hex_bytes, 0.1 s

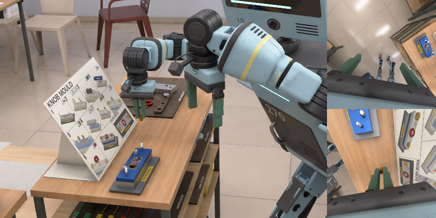R -122 803 1705, 0 100 0, -98 0 20, 11. L 68 555 1174, -1 100 0, -43 0 90, 110. Base. Camera 920, -2 42 91, 100 5 0

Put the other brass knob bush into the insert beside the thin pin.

9347D58028057F1829FFF800800800800800800000800800800
